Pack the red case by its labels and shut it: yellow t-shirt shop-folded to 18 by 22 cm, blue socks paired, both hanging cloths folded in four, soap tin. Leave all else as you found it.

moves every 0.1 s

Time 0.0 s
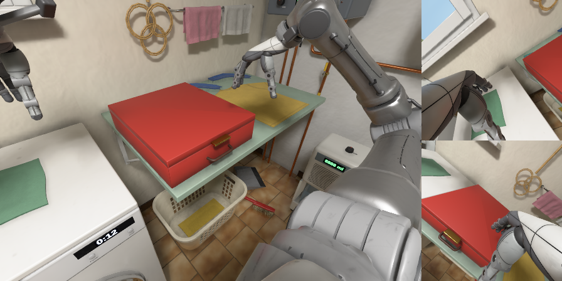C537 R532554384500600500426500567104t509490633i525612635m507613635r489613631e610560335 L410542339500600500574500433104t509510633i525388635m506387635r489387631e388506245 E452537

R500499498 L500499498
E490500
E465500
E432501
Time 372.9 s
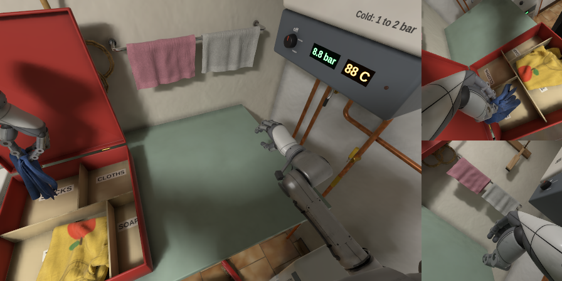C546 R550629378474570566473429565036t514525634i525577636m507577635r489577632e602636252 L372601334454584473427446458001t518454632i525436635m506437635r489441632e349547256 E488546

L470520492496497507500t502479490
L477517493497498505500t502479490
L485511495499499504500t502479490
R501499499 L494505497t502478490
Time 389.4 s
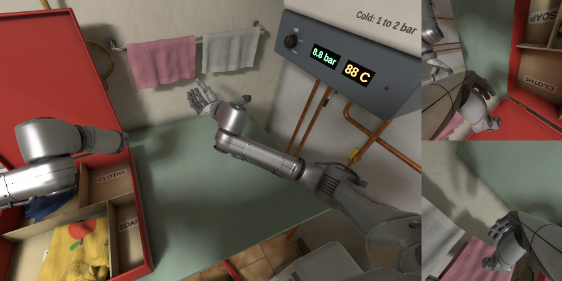C546 R489592407449458575476591535050t513518634i525584636m507584635r489584632e586612313 L420607354450550571417450476050t513482634i525416636m506416635r489416632e355571263 E488546

L519497509506509515500
L518496510506509515500
L518496510506509515500
L517497510506509514500
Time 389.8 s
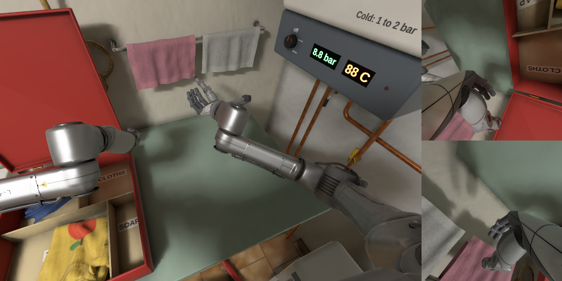C546 R489591407449458575476591535050t513518634i525584636m507584635r489584632e586612313 L427605359451531582427434481050t513482634i525416636m506416635r489416632e361574272 E488546

L516496511506508514500
L515496510506508515500
L514496510506508515500
L512497510506507514500
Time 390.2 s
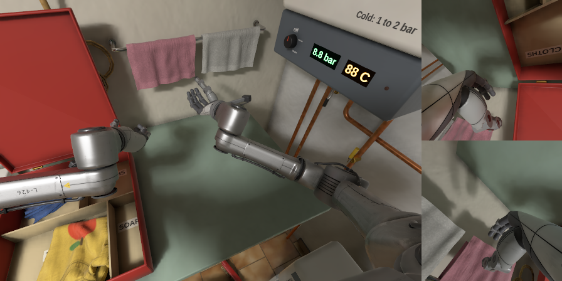C546 R489592407449458575476591535050t513518634i525584636m507584635r489584632e586612313 L434603364457513589440421483050t513482634i525416636m506416635r489416632e366575279 E488546

L510496510506507514500
L510497510506507514500
L509496511507506514500
L508496512507506514500
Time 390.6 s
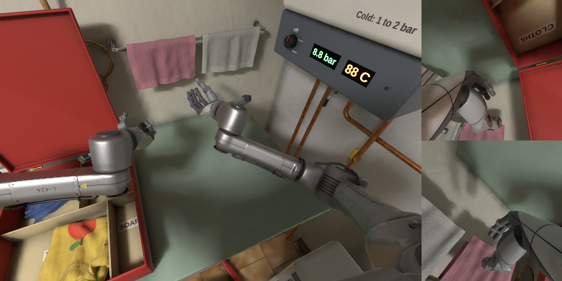C546 R489591407449458575476591535050t513518634i525584636m507584635r489584632e586612313 L438601370465496594456412480050t513482634i525416636m506416635r489416632e370575284 E488546

L507496512506506514500
L507496513506506514500
L506495513507505513500
L505495513507505512500
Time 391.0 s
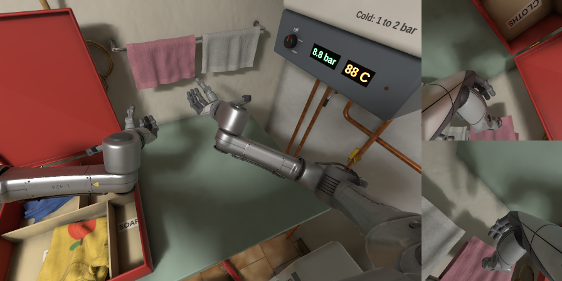C546 R489592407449458575476591535050t513518634i525584636m507584635r489584632e586612313 L441599376475481595473407474050t513482634i525416636m506416635r489416632e373574288 E488546

L505495514506505513500
L504495514506504513500
L503495514506504512500
L503495515506504511500e506494508
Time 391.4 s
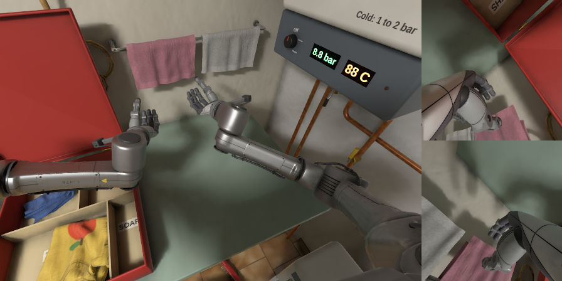C546 R489592407449458575476591534050t513518634i525584636m507584635r489584632e586612313 L444596382486468594489407466050t513482634i525416636m506416635r489416632e376573292 E488546

L502495515506503511500e507494509
L501495515506503510500
L501495512505502509500
L500497506503501505500
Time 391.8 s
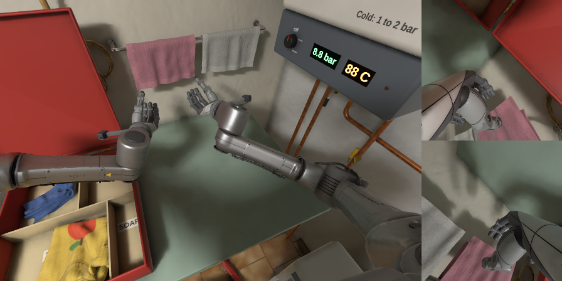C546 R489591407449458575476591534050t513518634i525584636m507584635r489584632e586612313 L445594389495459591501409459050t513482634i525416636m506416635r489416632e378571294 E488546

hold
L500499498
hold
hold
